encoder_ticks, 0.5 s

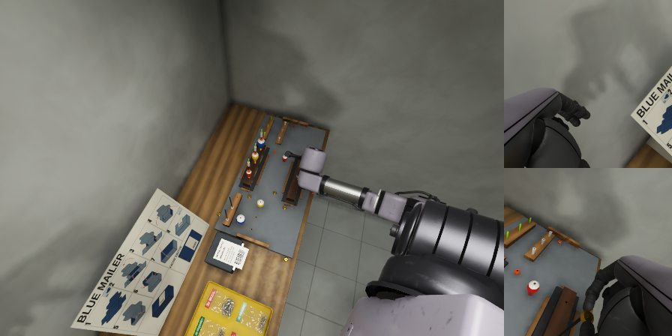R joints -23 37 97 -2 -70 101, 310 -572 175, 8 3 -100, 14 -99 -2, 4, tips 15 32 108, 22 58 110, 5 44 69, -11 41 61, -27 38 56. L joints 3 26 131 21 -94 17, 450 340 395, 0 0 -100, -100 0 0, 96, tips 15 12 123, 26 -105 124, 5 -106 125, -16 -106 122, -40 -102 103. Torso joints 751. Base. Head -54 60. Camera 199 -54 987, 29 -40 -87, -81 -58 0
1789,2473,3147,2022,1252,3193,4,15,32,108,22,58,110,5,44,69,-11,41,61,-27,38,56,2082,2343,3537,2290,982,2237,96,15,12,123,26,-105,124,5,-106,125,-16,-106,122,-40,-102,103,751,0,0,2048,1430,2734

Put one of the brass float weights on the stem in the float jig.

1810,2448,3116,2002,1267,3178,1,15,34,108,22,57,109,5,44,69,-11,41,62,-27,38,56,2082,2343,3537,2290,982,2238,96,15,12,123,26,-105,124,5,-106,125,-16,-106,122,-40,-102,103,751,0,0,2048,1430,2734
